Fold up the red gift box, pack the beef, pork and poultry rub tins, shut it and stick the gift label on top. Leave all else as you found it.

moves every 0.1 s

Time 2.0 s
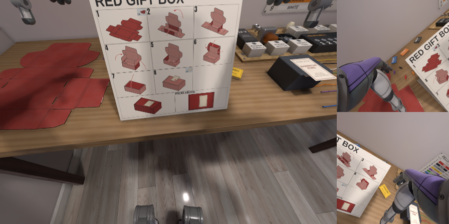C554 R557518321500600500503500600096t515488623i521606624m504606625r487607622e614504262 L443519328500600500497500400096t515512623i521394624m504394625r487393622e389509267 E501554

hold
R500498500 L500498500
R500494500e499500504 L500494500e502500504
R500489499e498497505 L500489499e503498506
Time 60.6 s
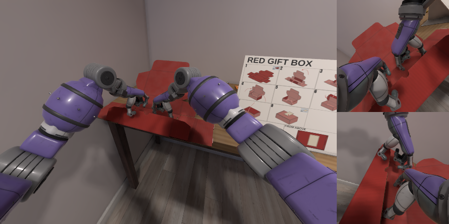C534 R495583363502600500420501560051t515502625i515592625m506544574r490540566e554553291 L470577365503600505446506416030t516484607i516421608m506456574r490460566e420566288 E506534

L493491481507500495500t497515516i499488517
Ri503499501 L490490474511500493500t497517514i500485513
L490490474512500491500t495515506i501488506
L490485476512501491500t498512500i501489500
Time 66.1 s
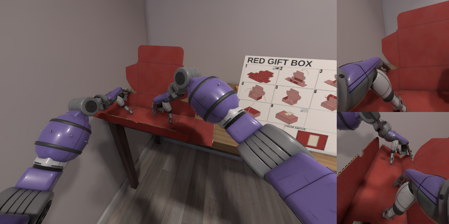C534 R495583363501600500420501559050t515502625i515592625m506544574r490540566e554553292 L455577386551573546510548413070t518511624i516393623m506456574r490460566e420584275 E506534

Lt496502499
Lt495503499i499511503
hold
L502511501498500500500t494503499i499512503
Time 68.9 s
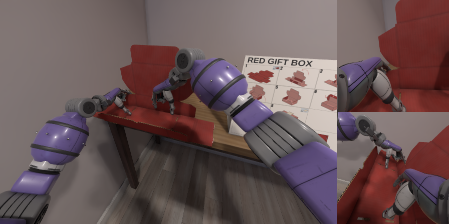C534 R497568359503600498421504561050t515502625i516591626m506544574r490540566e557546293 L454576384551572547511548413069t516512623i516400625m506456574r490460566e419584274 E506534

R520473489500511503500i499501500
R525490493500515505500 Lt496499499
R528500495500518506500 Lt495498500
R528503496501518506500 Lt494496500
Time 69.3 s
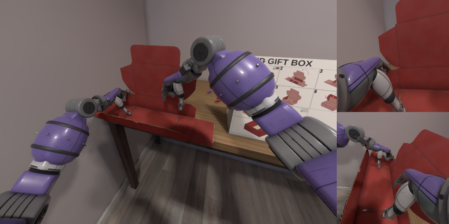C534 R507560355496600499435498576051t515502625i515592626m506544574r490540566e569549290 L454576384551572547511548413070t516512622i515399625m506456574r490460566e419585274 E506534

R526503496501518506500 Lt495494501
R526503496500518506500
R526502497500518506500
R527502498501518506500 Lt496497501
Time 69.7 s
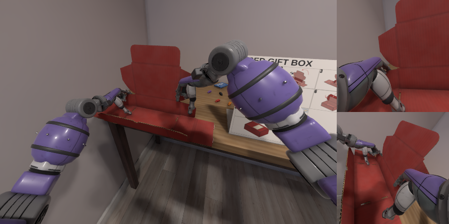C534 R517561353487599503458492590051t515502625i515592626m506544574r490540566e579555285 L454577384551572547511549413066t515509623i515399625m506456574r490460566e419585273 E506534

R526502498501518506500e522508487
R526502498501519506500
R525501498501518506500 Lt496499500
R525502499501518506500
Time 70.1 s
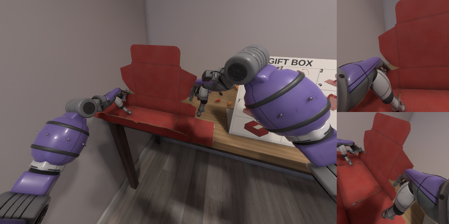C534 R528561352480597510485487598051t515502625i515592626m506544574r490540566e588558279 L454576384551572547511549413065t515508624i515399625m506456574r490460566e419585273 E506534

R523506503500517506500
R521512508500516505500
R512520515500510503500
R501527522
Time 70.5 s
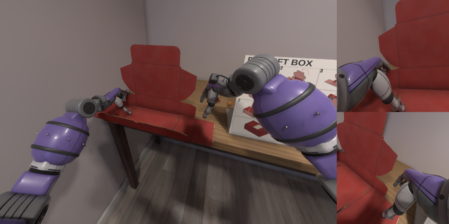C534 R536565355475596516507486599051t515502625i515592626m506544574r490540566e590562276 L454576384551572547511549413065t515508623i515399625m506456574r490460566e419585273 E506534

R490527521
R485519514
R481513504500501500500
R481508495499503500500
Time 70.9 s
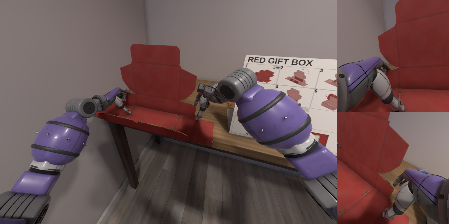C534 R531573360475596515508486599051t515502625i515592626m506544574r490540566e585566277 L454576384551572547511549413065t515508623i515399625m506456574r490460566e419585273 E506534

R483504486499503501500
R486501480498504502500 Lt497499499
R486500479497505502500
R481500481497505502500e493502503 Lt497499500
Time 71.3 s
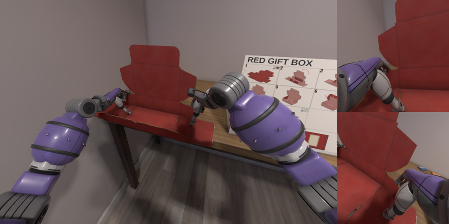C534 R524574352474595515515489598051t515502625i514593626m506544574r490540566e582568277 L454576383551572547511549413065t515508623i515399625m506456574r490460566e419585273 E506534

R476499487498505502500i501498500
R474499491498505501500 Lt498499501i500510502
R471500496498504499500
R471501501500502497500 Lt498500500
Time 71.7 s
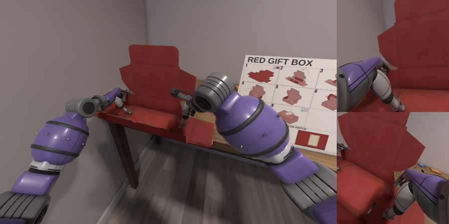C534 R514573348474595514522492597050t515502625i515592625m506544574r490540566e576568281 L454576383551572547511549413064t515507624i516400625m506456574r490460566e419585273 E506534

R472502507503499493500 Li499509502
R475504512506497488500
R478504517507495485500i501499500
R482504522506495486500
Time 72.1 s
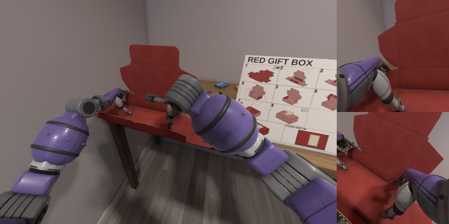C534 R504574352488597520517482597050t515502625i515590625m506544574r490540566e566565285 L454576384551572547511549413064t515507624i516399625m506456574r490460566e419585273 E506534

R488504526505495487500i501501500
R493504527505495489500e488486508
R497502519503497493500
Ri500502500
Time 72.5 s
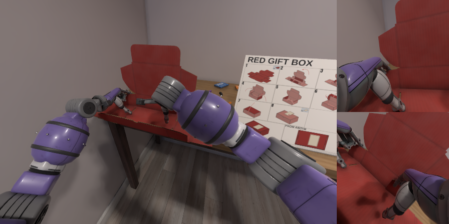C534 R501575362502597526508474596050t515502625i516590626m506544574r490540566e560560289 L454576384551572547511549413065t516508624i516399625m506456574r490460566e419585273 E506534

R501496493499501503500 Li498510502
R502490481497502508500i500503500
R502479479497502508500
R502471485498501504500i500502499
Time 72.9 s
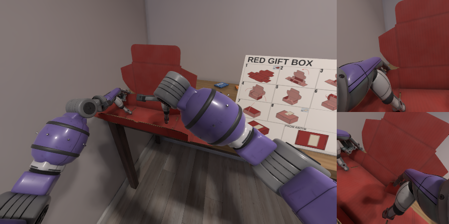C534 R501571356495597523512477597051t515502625i516592626m506544574r490540566e562560288 L454576384551572547511549413065t516508624i515399625m506456574r490460566e419585273 E506534

R501472487499495499500
R500480486500489495500i499500500
R500490486501485493500e514492499 Lt496500499
R499495487502484492500i500499501
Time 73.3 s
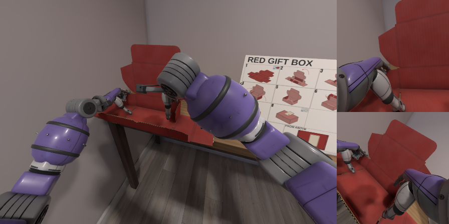C534 R501562349497597524497476597051t515502625i515593625m506544574r490540566e565556289 L454577384551572547511549413065t516508623i515399625m506456574r490460566e419585273 E506534

R499498487502483491500i500499500
R499498486502483491500
R500498485501483491500 Lt496499500
R500499485501483491500
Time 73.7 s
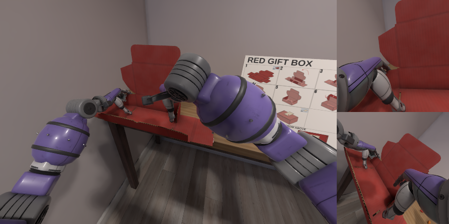C534 R501560343504596527471475592051t515502625i515592625m506544574r490540566e571555288 L454577384551572547511549414065t516508623i515398625m506456574r490460566e419585273 E506534

R500500485502484491500 Lt495499500
R500500484502484492500
R500499484501484492500
R501499483501483491500
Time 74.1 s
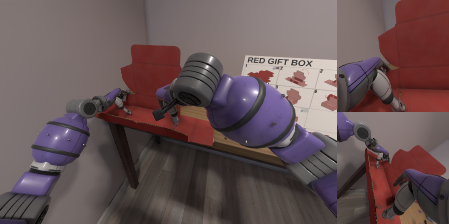C534 R502560336509594532447478582051t515502625i515592625m506544574r490540566e576554286 L454577384551572547511549414065t516508623i515398625m506456574r490460566e419585273 E506534

R501500483501483491500
R501501484502484492500e512493497
R501501489501489494500
hold
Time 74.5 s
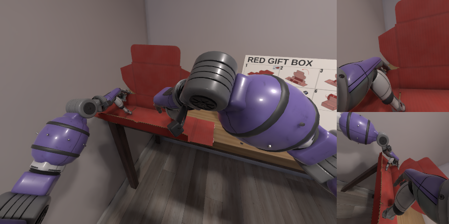C534 R502559329513592537428483567051t515502625i515592625m506544574r490540566e580551285 L454576384551572547511549414065t516508623i515398625m506456574r490460566e419585273 E506534

hold
hold
Lt495499500i500510502
hold
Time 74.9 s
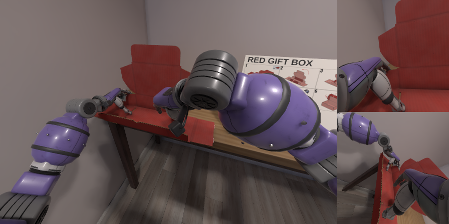C534 R502559329513592536428484567051t515502625i515592625m506544574r490540566e580551285 L454576384551572547511549414065t516508623i516399625m506456574r490460566e419585273 E506534

hold
R499501503
hold
Lt494500500
Li498510502
hold
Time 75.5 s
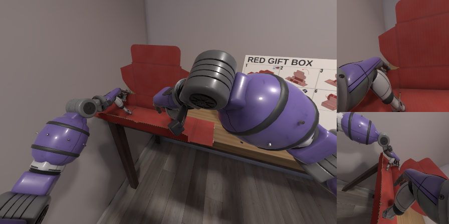C534 R502559330513592536428484567051t515502625i515592625m506544574r490540566e580551285 L454576384551572547511549413064t516507623i515399625m506456574r490460566e419585273 E506534

hold
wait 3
R500515501501500500500
R501529500 Li499510502
R501533501499496499500 Lt494500499
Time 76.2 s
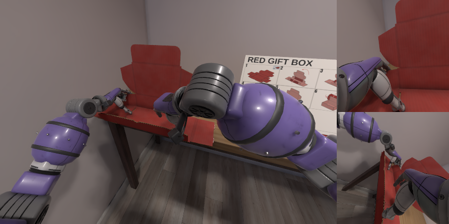C534 R502565329513592537428483567051t515502625i515592625m506544574r490540566e581555284 L454576384551572547511549413064t516507624i515399625m506456574r490460566e419585273 E506534

R501526503498492497500
R501517504496488496500
R501506505495485495500 Lt495499500i500510502
R501500506495483495500
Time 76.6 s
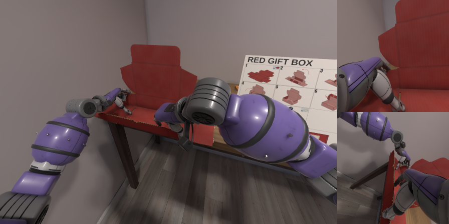C534 R503572330512593534417491555051t515502625i515592625m506544574r490540566e584557282 L454576384551572547511549413065t516508623i515399625m506456574r490460566e419585273 E506534

R501498507496483495500 Lt494499500
R501498508497482495500
R500497509497482494500
R498498509497482494500t498500499
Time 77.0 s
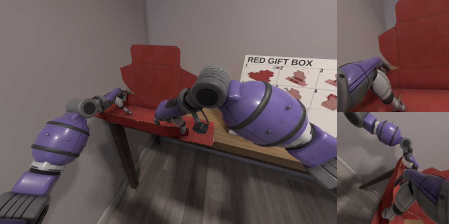C534 R503571333511594533405500532051t517502625i515592625m506544574r490540566e583553283 L454576384551572547511549413064t516507623i516400625m506456574r490460566e419585273 E506534

R496498511498483494500
R493497515499488496500t497499499
R489495520499494498500t497499500 Li499509502
R485496521500501500500
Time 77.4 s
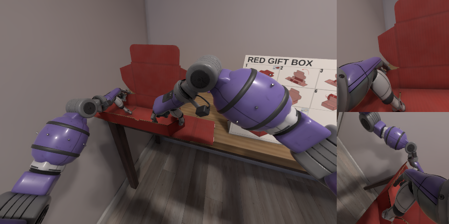C534 R500570339511594532401506515052t516501624i515592625m506544574r490540566e578549287 L454576384551572547511549413064t516507623i515400625m506456574r490460566e419585273 E506534

R482496521501507502500t497501500e482492508
R480497518502511504500t497502500
R477498515502513504500 Lt493500499
R475501510502514505500
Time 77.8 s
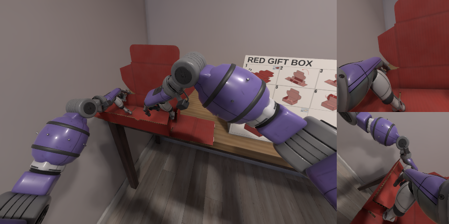C534 R492568346511594532404502528053t514500624i515592625m506544574r490540566e569547290 L454577384551572547511549413064t516507623i515399625m506456574r490460566e419585273 E506534

R476502506502515506500t499503501
R485502503502510504500 Lt494499500
R495500502501503501500
R508493501499495498500t501503500
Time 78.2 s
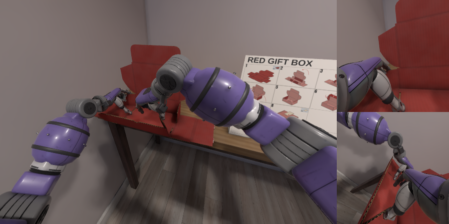C534 R485568347511594533409496542051t513501625i515592625m506544574r490540566e565548291 L454577384551572547511549413064t516507623i515399625m506456574r490460566e419585273 E506534

R516484501498489496500
R515472500499490497500t502502500 Lt493500499
R509467499499494498500
R503477500t501499500
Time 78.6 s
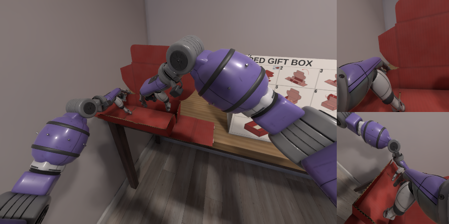C534 R491558347511594533405501530049t514504625i515592625m506544574r490540566e567541292 L454577384551572547511549413064t516507623i515399625m506456574r490460566e419585273 E506534

R500493501t501498500
hold
hold
hold
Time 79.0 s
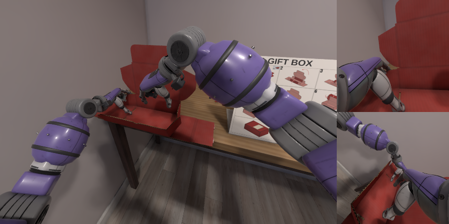C534 R491556347511594532405501530051t515502625i515592625m506544574r490540566e567540292 L454577384551572547511549413065t516508623i515399625m506456574r490460566e419585273 E506534

hold
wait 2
R516501498500503507500t500501500i500497499
R532502495499506514500t500504496i500492490e542520484
R541504493498508517500t500509490i501487483e549524478
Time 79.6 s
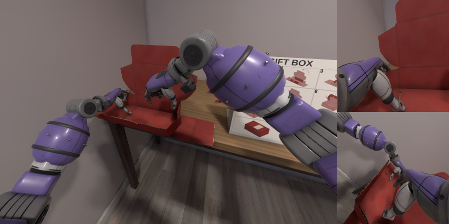C534 R497556345503595532406492534047t515504624i515587623m506544574r490540566e575544289 L454577384551572547511549413065t516508623i515399625m506456574r490460566e419585273 E506534

R541504492498508518500t501512484i501492486
R539504492498508518500t501512495i501495501m500500499r500500499 Lt494499499
R541504493498508518500t499499497i500500498m500500501r500500501
R541505493498508518500t500500497i500500499m500500501r500500501
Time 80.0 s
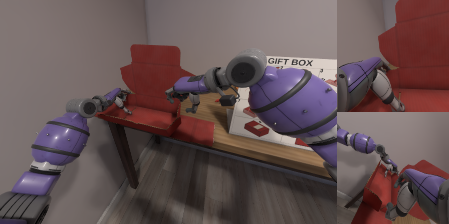C534 R513557341482593531416469545029t516516614i516578614m506544574r490540565e593555277 L454576383551572547511549413064t515507622i515399625m506456574r490460566e419585273 E506534

R541505493498507517500t500509494i501490494m500500498r500500499 Lt495500500
R541510491498507516500t500499497i500501497m500500499r499500500
R541516490499507515500t500501500i500499499r500500499
R534529488499504509500t500495498i499506499m500500501r500500501 Lt495500500
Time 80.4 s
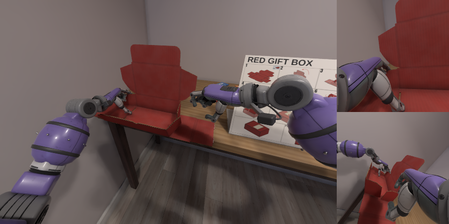C534 R530560337463587532431451554028t515517609i516576608m506544573r490540566e607563259 L454576383551572547511549413064t515507623i515399625m506456574r490460566e419585273 E506534

R529541487m500500501
R523547488e514509465
R517547491e509508472
R507544496e502511483 Lt496501499
